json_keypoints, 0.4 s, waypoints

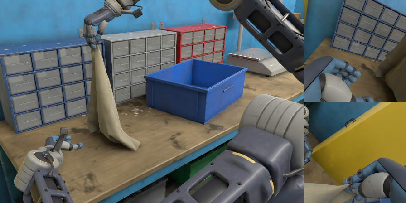R 790 179 1240, 16 15 -98, 14 98 17, 0, tips 13 39 105, 23 41 105, 4 40 106, -11 38 102. L 705 317 982, 25 -91 -34, -96 -26 0, 39, tips 12 -13 105, 18 -65 105, 3 -65 106, -11 -66 102. Camera 27 586 1393, 71 -60 -38, -65 -76 0
{"right": {"points": [770.2, 161.8, 1357.4, 788.6, 169.5, 1238.6, 791.3, 189.0, 1242.0], "thumb": [13.5, 39.0, 104.7], "index": [22.7, 40.6, 105.0], "middle": [4.4, 39.9, 106.3], "ring": [-10.6, 38.4, 102.2]}, "left": {"points": [674.6, 426.4, 1022.2, 676.0, 309.6, 981.7, 733.0, 325.3, 981.8], "thumb": [12.1, -13.5, 104.7], "index": [17.7, -65.0, 105.4], "middle": [3.0, -65.4, 105.5], "ring": [-10.5, -65.8, 102.3]}}

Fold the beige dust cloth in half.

{"right": {"thumb": [14.8, 59.4, 95.5], "index": [15.8, 29.3, 99.6], "middle": [4.1, 32.2, 101.6], "ring": [-10.6, 39.1, 102.2]}, "left": {"points": [725.4, 402.9, 1028.6, 723.0, 290.4, 980.4, 770.6, 299.9, 980.3], "thumb": [12.4, -20.5, 104.1], "index": [17.7, -59.3, 105.3], "middle": [3.0, -60.5, 105.4], "ring": [-10.5, -60.8, 102.3]}}
